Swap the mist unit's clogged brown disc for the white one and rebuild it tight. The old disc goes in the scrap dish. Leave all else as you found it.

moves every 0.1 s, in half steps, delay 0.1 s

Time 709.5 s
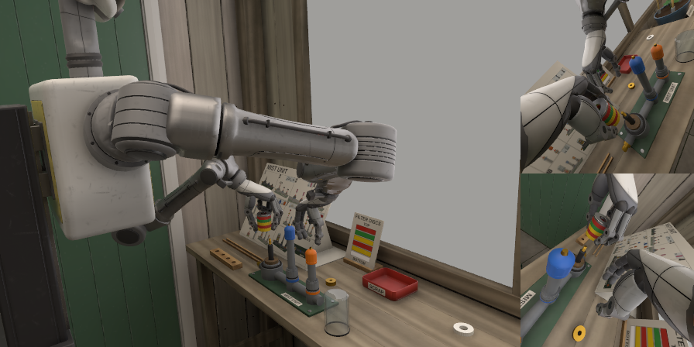C512 R528609547500600500452500587049t513518634i526584635m507584635r489544571e547531443 L496603557505600500400505496034t514475634i526425635m507425635r489453560e393597562

R438458530504560500500 L467498548t501483496
R439468520504562500500 L467498548t501483496
R439482508503562499500 L467496548t501483496
R438498496504562497500 L467498548502498501500t501483496
R442514485504560497500 L472498544t501483496
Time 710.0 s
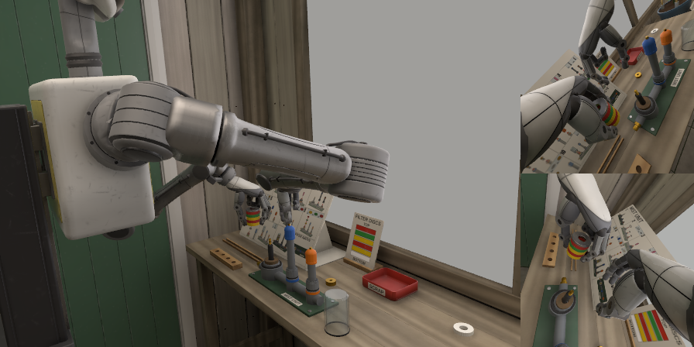C512 R512600554500600501506499600049t513518634i526584635m507584635r489544571e543543445 L487603570505600500400505496034t514475634i526425635m507425635r489453560e382594568

R449524477503554499500 L477498535t501483496
R460530476501542498500 L484498521t501483496
R475532482499524497500e475536509 L493496508t501483496
R490526490 Lt501483496
L499498497t501483496
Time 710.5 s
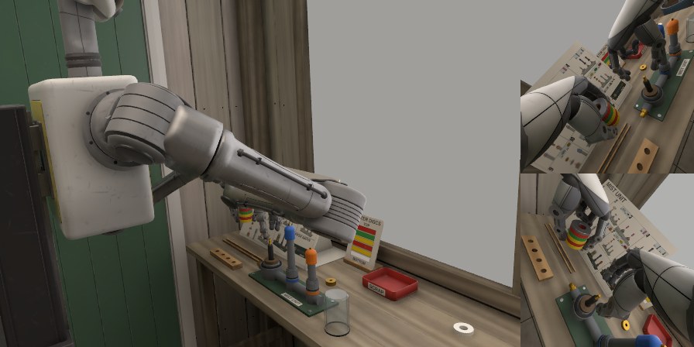C512 R500606550501600503546496589049t513518634i526584635m507584635r489544571e532561448 L482603578505600500400505495034t514475634i526425635m507425635r489453560e376591571

Lt501483496
Lt501483496
Lt501483496
R497508496 Lt501483496
R499526497 Lt501483496
